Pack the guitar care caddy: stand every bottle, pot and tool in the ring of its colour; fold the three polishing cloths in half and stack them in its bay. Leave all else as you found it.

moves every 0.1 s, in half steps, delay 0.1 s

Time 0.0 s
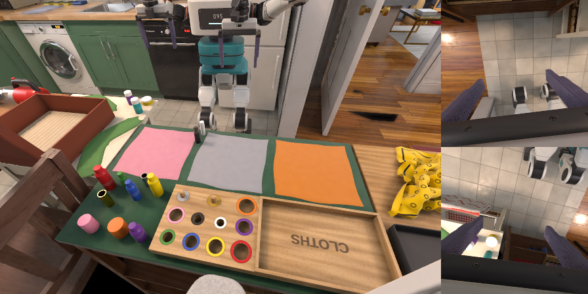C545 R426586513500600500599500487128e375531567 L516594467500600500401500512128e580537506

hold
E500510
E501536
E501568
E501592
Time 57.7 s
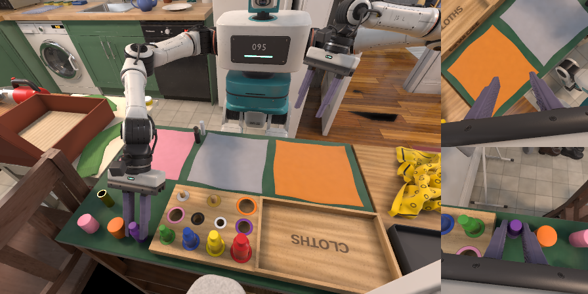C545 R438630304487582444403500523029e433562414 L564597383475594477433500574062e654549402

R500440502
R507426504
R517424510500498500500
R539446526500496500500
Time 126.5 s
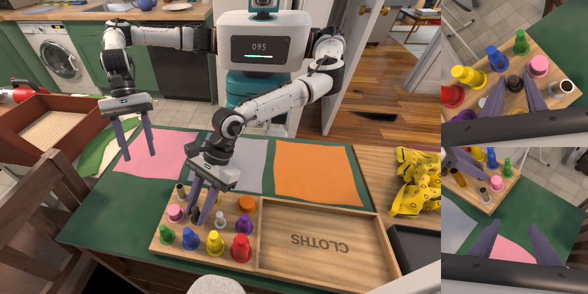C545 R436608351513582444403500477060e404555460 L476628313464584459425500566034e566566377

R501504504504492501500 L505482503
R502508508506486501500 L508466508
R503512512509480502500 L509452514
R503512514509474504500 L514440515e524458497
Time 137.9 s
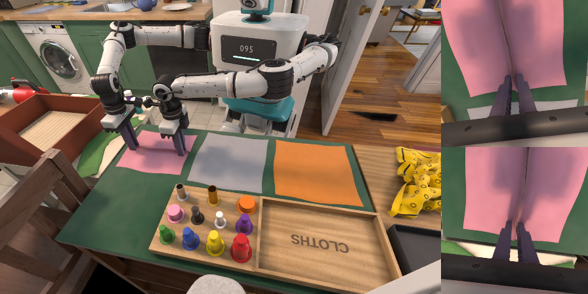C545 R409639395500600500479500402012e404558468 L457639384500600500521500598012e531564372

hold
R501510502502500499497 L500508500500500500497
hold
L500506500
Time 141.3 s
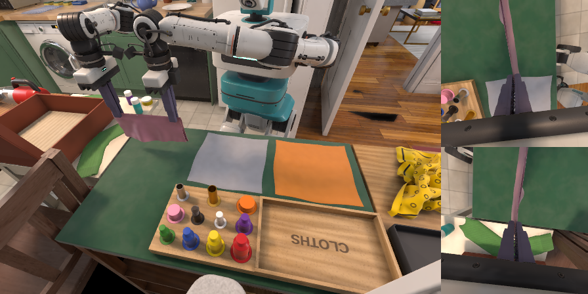C545 R408600395500600500478500402003e407544469 L457600384500600500521500598003e531545377

hold
hold
hold
hold
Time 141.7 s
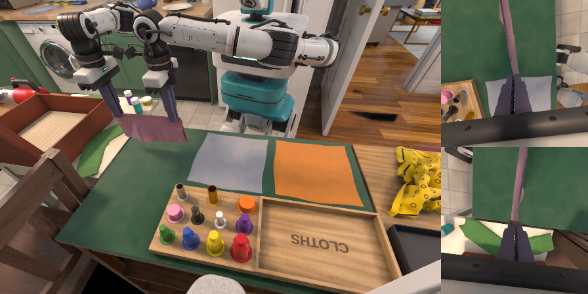C545 R408600395500600500478500402003e407545469 L457600384500600500521500598003e531545377

hold
hold
hold
hold
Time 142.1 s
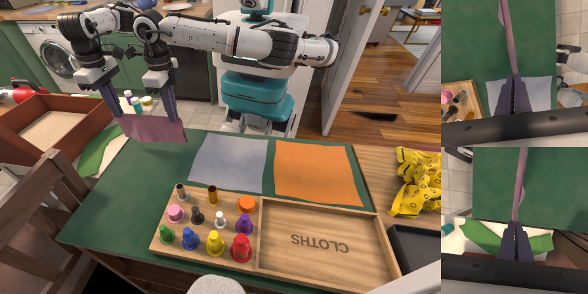C545 R408600395500600500478500402003e407545469 L457600384500600500521500598003e531545377

hold
hold
B500500505
B500500517
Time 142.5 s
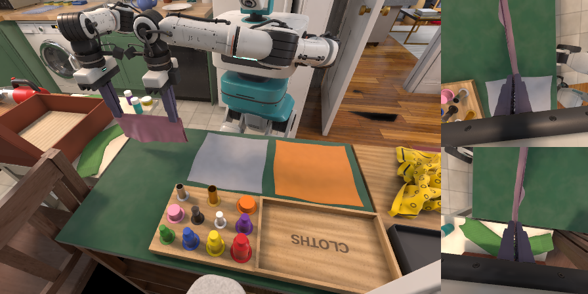C545 R408600395500600500478500402003e407545469 L457600384500600500521500598003e531545377

R500500500 B500500532
R501500497 L504500498 B500500546
L504500498 B500500557
B500500565
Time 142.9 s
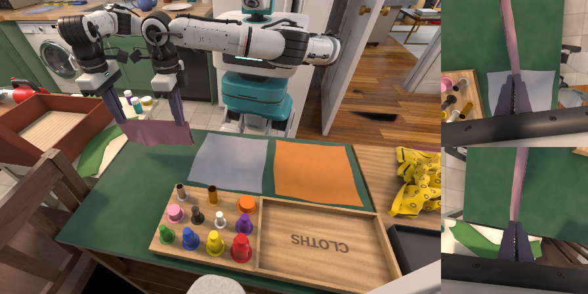C545 R415600383501600500487500401003e407545457 L465600377500600500513500599003e539545377

R500500500 L502500499 B500500569
L502500499499498498500 B500500570
R500500500500498500500 B500500568
B500500562
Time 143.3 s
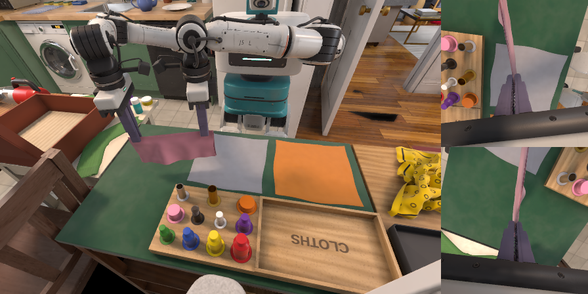C545 R436600360500600500508500400003e413544430 L486600364500600500491500600003e558545379

L500500500500500500500 B500500552
B500500540
B500500526
R496500502 B500500511
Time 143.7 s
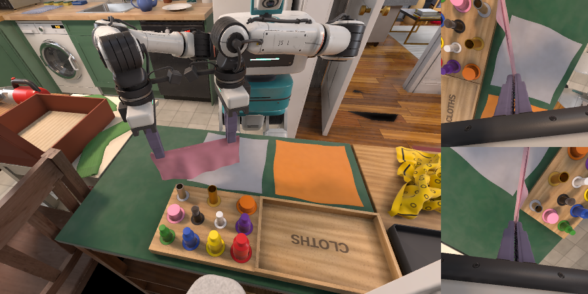C545 R455600345500600501525501403003e421544410 L504600357500600500475500597003e572545384

L498500502
hold
hold
hold
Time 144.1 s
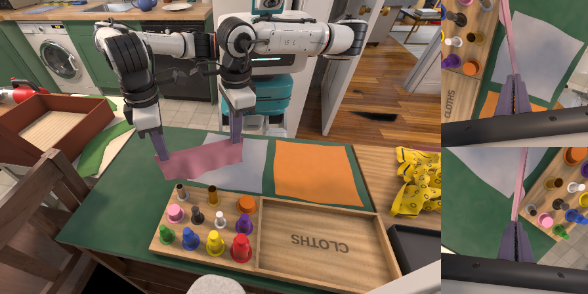C545 R457600343501600500526500404003e421545408 L505600357500600500473500596003e574545385

hold
L500500500
R500500500
hold
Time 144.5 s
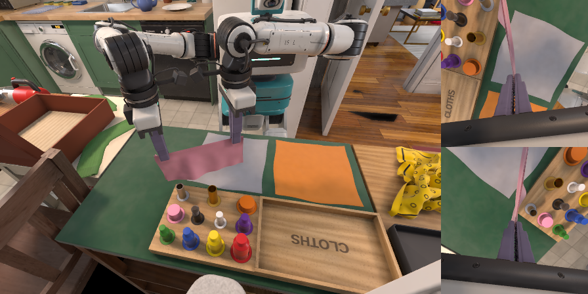C545 R457600343501600500527500404003e421545408 L505600357500600500473500596003e574545385

hold
hold
hold
hold
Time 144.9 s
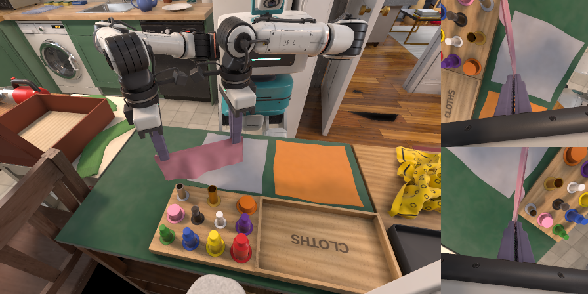C545 R457600343501600500527500404003e421545408 L505600356500600500473500596003e574545385

hold
hold
hold
hold
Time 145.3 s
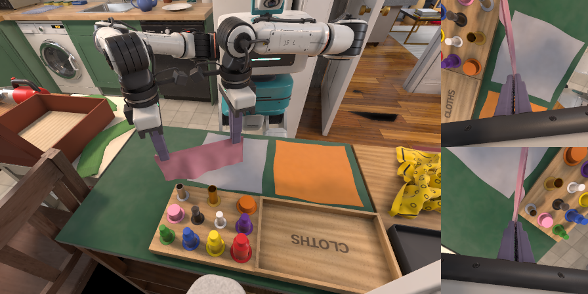C545 R457600343501600500527500404003e421545408 L505600357500600500473500596003e574545385

hold
hold
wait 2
R506500500500502500500 L508500498500502500500
R514498502498504500500 L516500496498504500500
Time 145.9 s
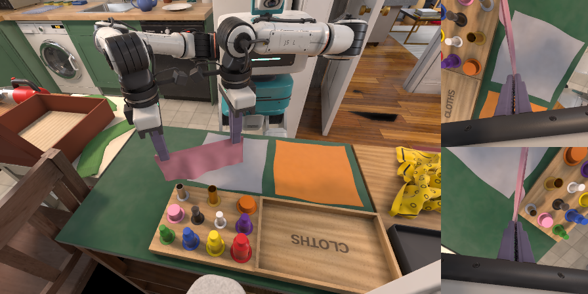C545 R457600343501600500526500404003e421545408 L505600357500600500473500596003e574545385

R528498504498506502500 L532500492498506500500
R540498506496510500500 L546498490498510500500
R556498506496512500500 L562498484498514498500
R568496508496516498500 L574498482496516498500
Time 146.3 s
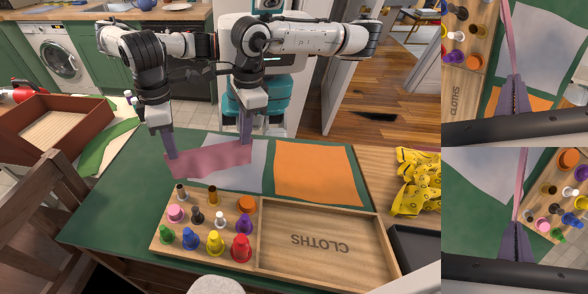C545 R464600344500600498520498402003e423544407 L514600354500600498480502598003e581545382

R574496510494518498500 L580496480496516498500e580494496
R574498510494518498500 L580496480496518498500
R574498510494516500500 L578496480494518498500
R576498508496516500500e538478480 L578498478494516498500
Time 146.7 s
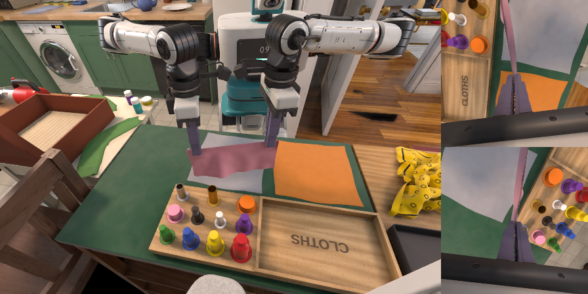C545 R481599346500600494507494400003e427541404 L531599350500600494493506600003e597545381

R576496506494516498500 L580498478494516498500
R576498502492514498500 L578498478494514498500
R576498498492512500500 L576498476494512498500
R576498496492512500500 L576498474492512498500e564502518
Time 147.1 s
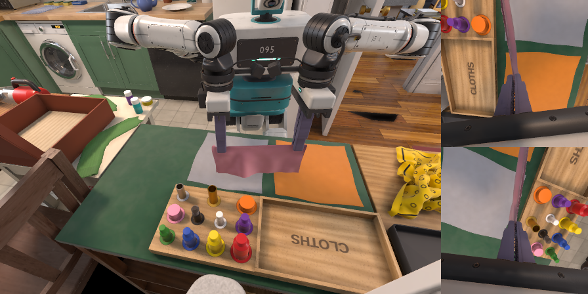C545 R498599347499599489496489401003e436537399 L548599344499599489504511599003e613546382

R574498492490512500500 L574498474490512500500e566502522
R574498488488510500500 L574498472490510500500e564506524
R574498484488508500500 L574498470490508500500e562510526
R574498484490508500500 L574498470490508500500e560512528
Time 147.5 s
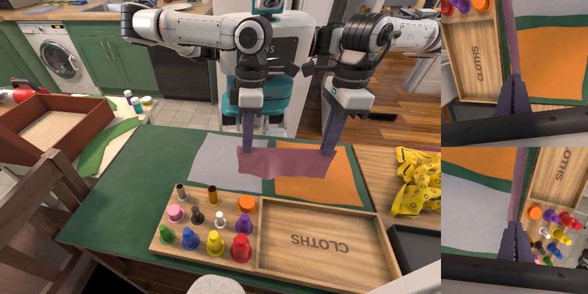C545 R514598344498598482488482402003e448534394 L564598338498598483512518598003e627548386

R572498480488508502500 L572498468488508500500e554512528
R570500474486508502500 L568500462488508502500e550514528
R560502462486506502500 L558502450486506502500
R546502448484506502500 L546502438484504502500
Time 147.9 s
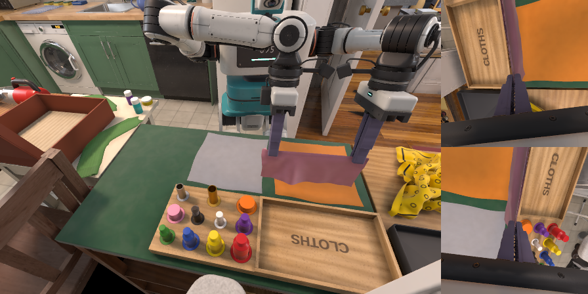C545 R530598339495596474482473405003e464531390 L579598330495596474518526595003e639550392

R524504434484504502500 L526502428484504502500
R508504426484502502500 L508504422484502502500
R492506422484500502500 L494506422484502502500
R484506420484500504500 L486504424484500502500
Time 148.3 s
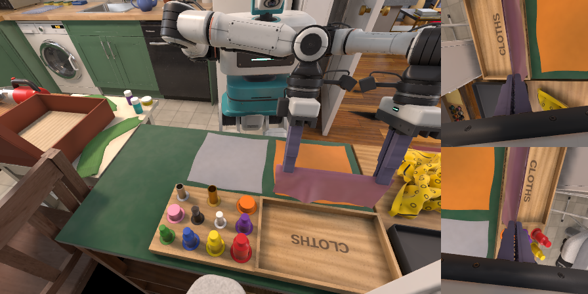C545 R535599325492593464480463409003e474534387 L584599314492593464520537591003e640554391

R482504422484500504500 L484504424484500502500e470502482
R482506422486500504500 L484504424484500502500
R482506424486500502500 L484502426484500504500
R482506428486500502500 L484504430486500502500
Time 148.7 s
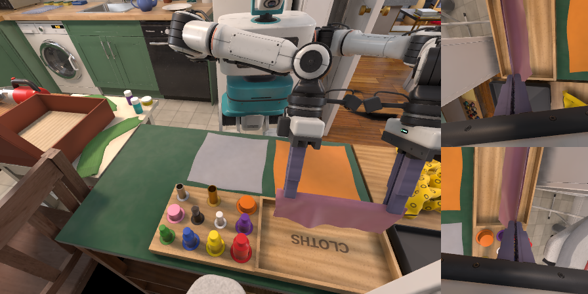C545 R531600308490589455481454413003e478538385 L580600298490589455519546587003e633555387

R484504436486500504500 L486504438486500502500
R486504444488500504500 L488502446488498502500
R488502450490498502500 L488502454490498502500
R486504458492498502500 L490502460492500502500
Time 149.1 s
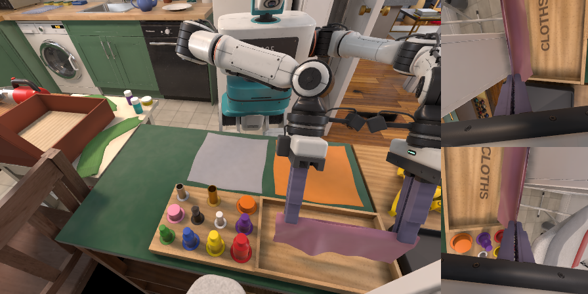C545 R529601296488584447482446418003e482543384 L578601285489584448518554583003e625557383

R490502466494500502500 L492500468492500502500
R494502476494500502500 L496500476
R496500484 L498500484496500500500
R496500490 L496500490
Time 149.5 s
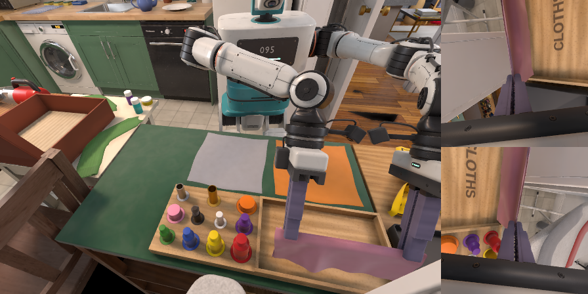C545 R527602289488582444483442420003e485546383 L576602278488582444517557580003e620559381

hold
R500500498
hold
hold
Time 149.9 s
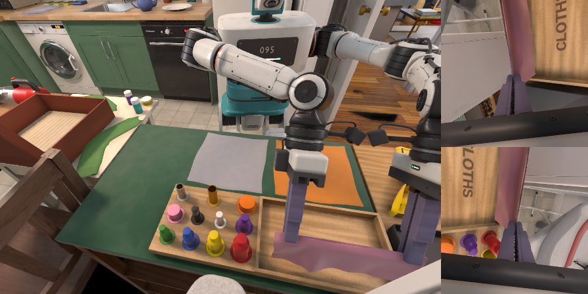C545 R526602288488582444483442420003e485546383 L575602277488582444518558580003e619559381

hold
hold
hold
hold
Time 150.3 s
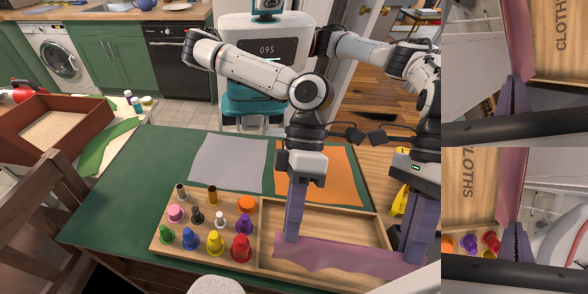C545 R527602288488582444483442420003e486546383 L575602278488582444518558580003e619559381

hold
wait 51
R498504500 L500504500498498502500
R498510502 L500510500
R498520502 L502522500
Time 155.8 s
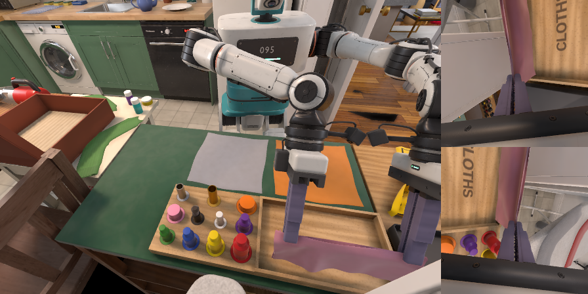C545 R526602288488582444483442420003e485546383 L575602278488581443517558580003e620559381

R498528502498502500500 L500528500
R498532504 L500530502e508508502
R498530506e492500498 L500530506e510506506
R500524512 L502526514
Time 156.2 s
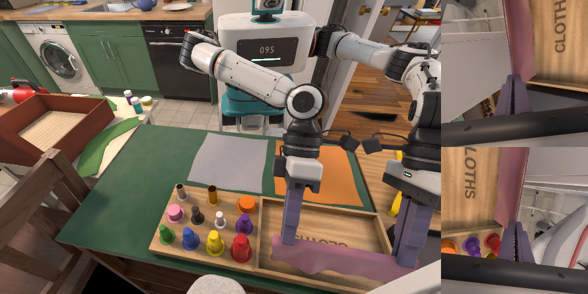C545 R526608289487581443483442421003e484548382 L575607278488581443516558579003e621562381

R504520520 L506524520
R504520524 L506520522
R504518524 L506518524500502500500
R502518524 L504518526
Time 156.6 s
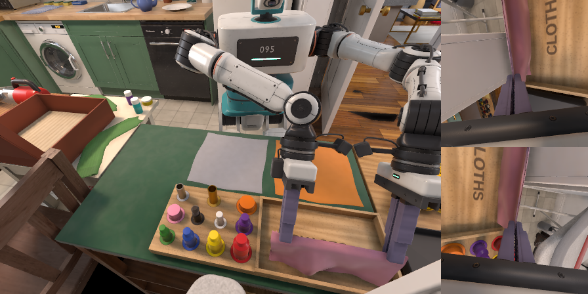C545 R527613292487581443483441421003e481547382 L576613282488581443516559579003e626563382

R504520524 L506520524
R504522524 L506520522
R504522522 L506522520
R504522522 L504522520
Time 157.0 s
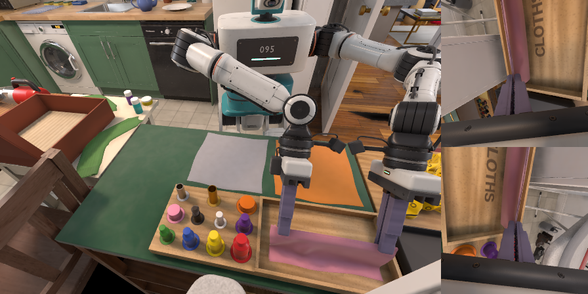C545 R528617298487581443483441421003e479546382 L577617287487581443517559579003e632565385

R502522522 L504522522
R502522522 L506522522
R504522522 L506522522
R504522522 L506522522
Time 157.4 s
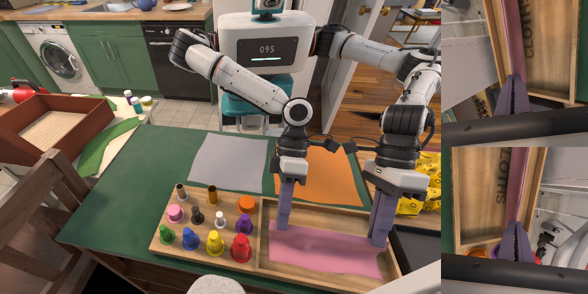C545 R529622302488581443483441421003e478546382 L578622292487581443517559579003e636567387

R504522522 L506522520
R504522522 L504524520
R504524522 L504522522
R502522522 L506522522
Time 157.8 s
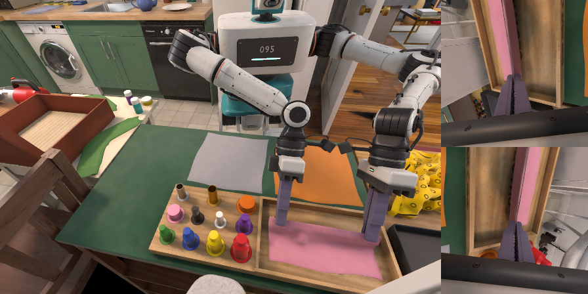C545 R530627307488581443483442421003e478547382 L579627296487581443517559579003e640570389

R504522520 L506522520e512500508
R502518516 L504520518
R502514514 L504514514
R502510510 L502510510
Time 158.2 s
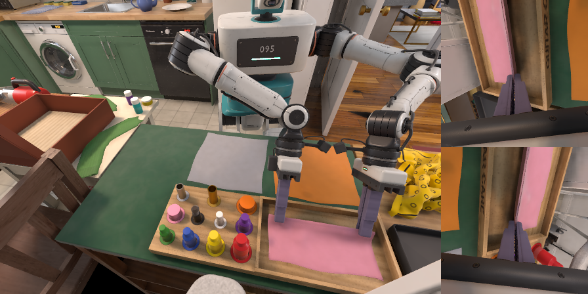C545 R531631311488581443483442421003e478548382 L580631301487581443517559579003e643570391

R500506506 L502504504
L502502502
hold
hold
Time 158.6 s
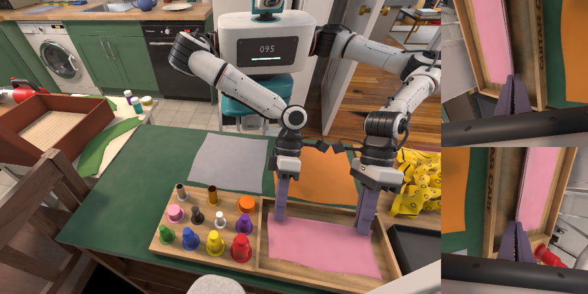C545 R531633313488581443483442421003e478548382 L580633302487581443517558579003e644571392

R500500500
R500500500500500500515 L500500500500498500515
hold
hold
hold
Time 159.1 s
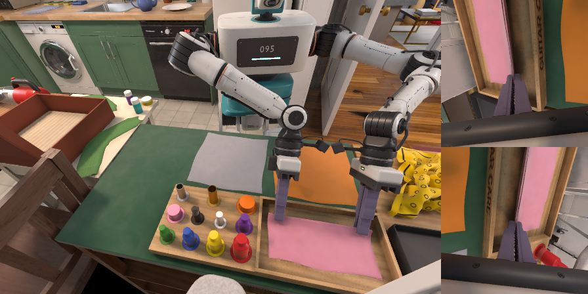C545 R531633313488581443483442421003e478548382 L580633302487581443516558580003e644571392

hold
hold
L500500500
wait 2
R502492506 L500492504
R502482512 L502482512
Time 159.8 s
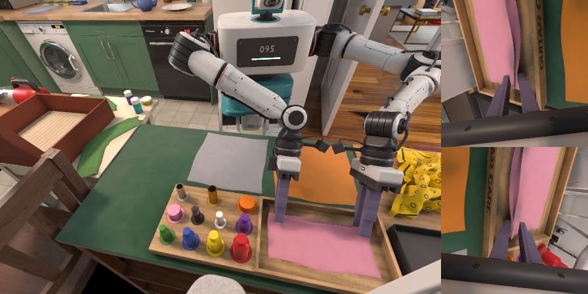C545 R531633313488581443483442421018e478548382 L581633302488581443517558579018e644571392

R504466524 L504466524
R504454536502500500504 L504454536502500500503
R494450552506500498500e478454518 L494450550506500498500
R480454564512500498510 L478454562512502498510
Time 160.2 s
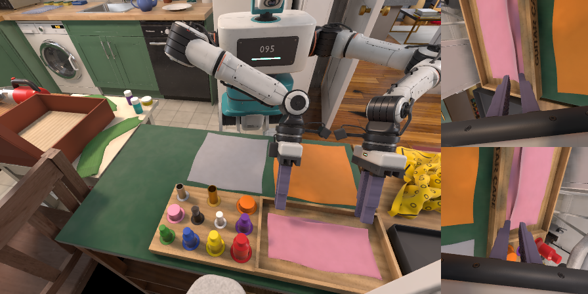C545 R532625320488582444483442420018e476543383 L581624309488582443516558580018e647568394

R464466570518500496500 L462466568518502496500
R452478572522500496506 L452476570522500494510e472468480
R448484574524500496500 L446484572524500494500e462468474
R448484574526500496506 L446484574526500494506e460472474
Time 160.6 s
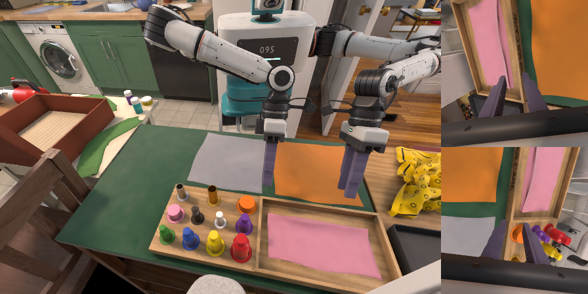C545 R524618335491589455481454413034e464535388 L573618324490589455519546587034e645562393

R446488574526502496500 L444488572524500496500e458480474
R442496572524502496504 L440494568524502496504e454480474
R440508566522500496500 L438508564522502496500e448488472
R436520562520502498503 L436518558520502496503
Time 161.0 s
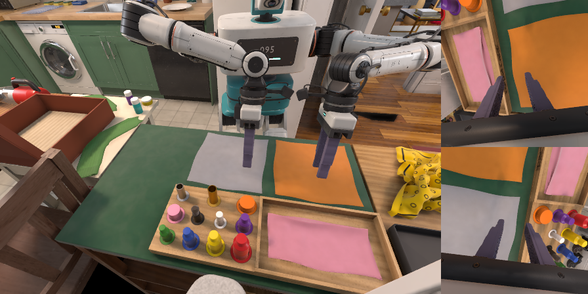C545 R512615351495595470479470407044e449533394 L561615339493596471521530593044e636557388

R434528558518502498500 L434528556518502496500
R434530554518502498504 L434530552516502496503
R432530554518502498500 L434530552516502496500
R432530554518502498503e438526538 L434530552516502498504
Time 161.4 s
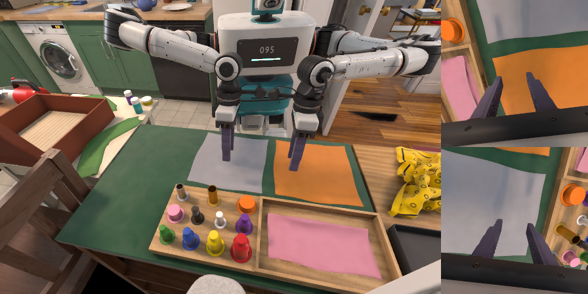C545 R498621364497598483478483404051e434537401 L546621352497599484523517596050e623558382

R434532554516502496500e440524544 L434530552516502498500
R436530552516502496500 L436530552514502498500
R446524546514502498500 L446526544512502498500
R458520536512502500500 L458518534510502498500
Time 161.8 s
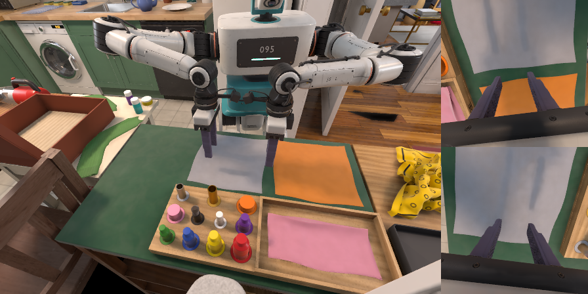C545 R484628376500600495476495403054e420543411 L532628363499600495525505597054e609561378

R472512524508502500500 L472512522508500498500
R482508514504502500503 L482508512504500500503
R492504506502500500500 L492504506
hold
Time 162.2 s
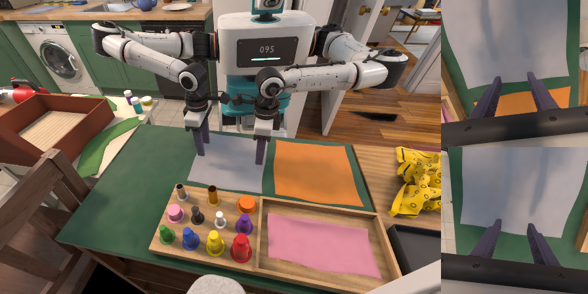C545 R479630380501600499475499403054e414547416 L527630368500600500525500597054e602563377

hold
hold
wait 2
R500504500500500500497 L500504500500500500496
R500508500500500500491 L500510500500500500491
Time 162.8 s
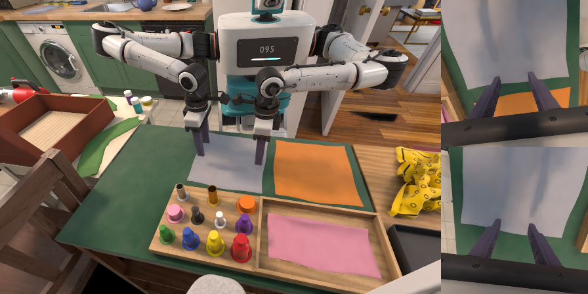C545 R479630380500600500475500403057e414548417 L527630368500600500525500597057e602563377

R500518500 L500518500
R500524500 L500524500
R500526500500500502491 L500526500502500500491
R500524500 L500522500
